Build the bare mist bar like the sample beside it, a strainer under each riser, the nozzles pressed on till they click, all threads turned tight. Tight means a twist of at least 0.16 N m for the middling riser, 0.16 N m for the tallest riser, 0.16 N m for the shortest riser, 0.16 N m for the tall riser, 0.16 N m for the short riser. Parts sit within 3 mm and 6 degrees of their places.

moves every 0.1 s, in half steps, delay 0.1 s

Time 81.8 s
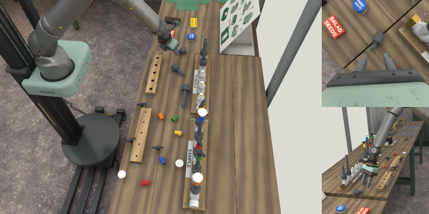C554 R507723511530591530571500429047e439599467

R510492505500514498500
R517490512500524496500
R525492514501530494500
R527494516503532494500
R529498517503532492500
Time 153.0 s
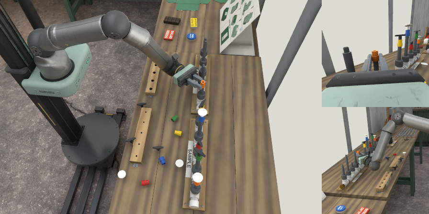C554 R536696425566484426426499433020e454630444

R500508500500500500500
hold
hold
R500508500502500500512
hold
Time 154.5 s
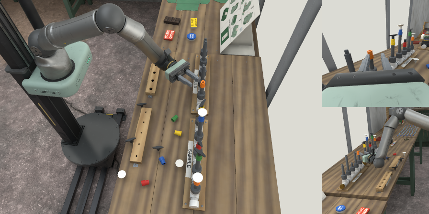C554 R524693425565499424424502435032e446616438

R452516411532508521500e441446437
R454520412532508521500
R456522412530508519500
R460524410530508519500
R460526410530510521500e442472453
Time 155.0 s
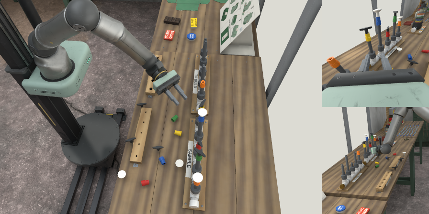C554 R510698401556533424419506442032e429603423

R460528412530510521500e446478453
R462530412530510521500e451484460
R463534414530510521500e459492464
R463538414530510521500e467500465
R463542416530510521500e475508464
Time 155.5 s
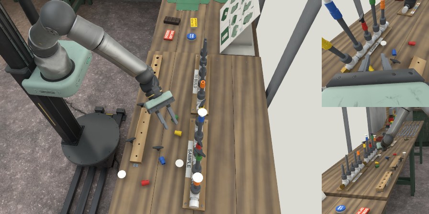C554 R499706377540563434412506452032e417600412

R465548421530510521500e485522463
R468558427530510521500e492536455
R475560446526510518500e496546453
R483554466519508514500
R491538487511504509500
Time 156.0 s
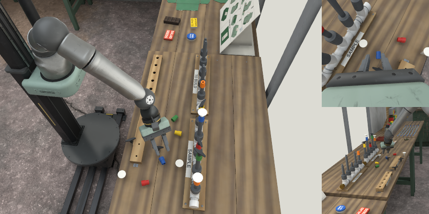C554 R491721358521584451408501462032e415609400

R496516498506502505500
R498504500
hold
hold
R500518500
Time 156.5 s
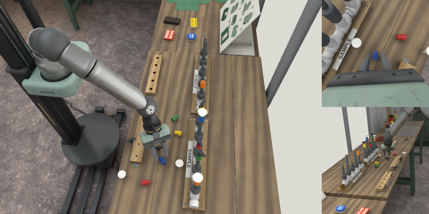C554 R490724357518587454407500463032e415611399

R502536498500498500500
R502534498
R502520500
R500510502
R500506500
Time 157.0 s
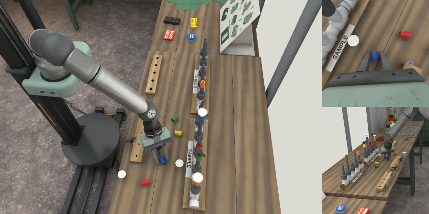C554 R490731357519587454407500462032e417616398

hold
hold
R500500500500500500468
hold
hold
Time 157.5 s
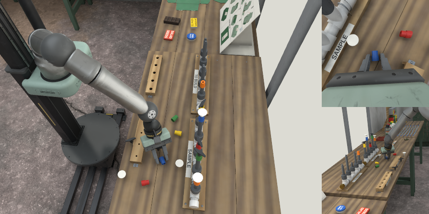C554 R490732357519587454407500462020e418616398

hold
R500496500
R500484502
R503470506498498498500
R516454527495490488500
R528444553492480477500
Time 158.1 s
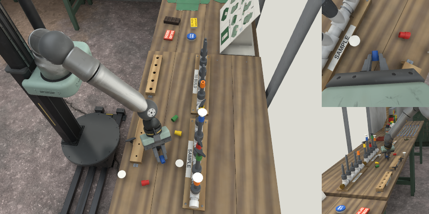C554 R491727358521586453408501461020e416611400

R534444567490478473500e483450529
R538450574490478473500e479468512
R538454576488478473500e478482500
R537456580488476473500e479494490
R541458580488476473500e483502484
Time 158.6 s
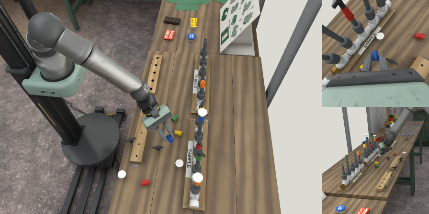C554 R501713377551572453421518442020e411602404

R541458578486478473500e491510485
R539458580487480471500
R537460582487480471500
R537460582484478473500
R537460584484480473500e522522496
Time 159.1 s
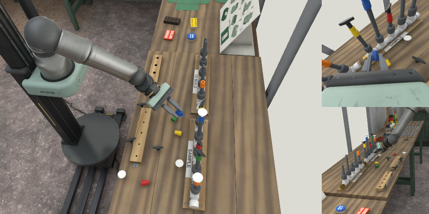C554 R512701399576549458440527424020e411605402

R537462584484480473500e528528496
R537462582485482471500e536528503
R537464584485482471500e541530510
R535464585483482470500e543530514
R535464585483482470500e547532518
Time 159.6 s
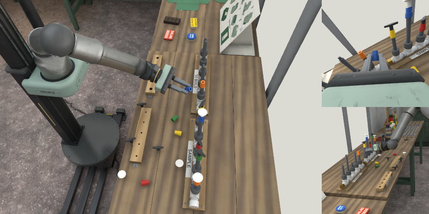C554 R522691422592521468463527411020e421612403

R535464585485484471500e548532522
R533464585485484471500e550532528
R533466585483486470500e551532535
R533468585483486470500e551534539
R533470587483486470500e550536543
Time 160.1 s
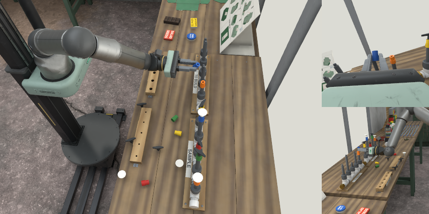C554 R532681446598490481483520403020e435621412

R531472587483486470500e550536547
R531474587483488468500e550538551
R530476589485488469500e547542554
R529484587485488471500
R520498566488490475500
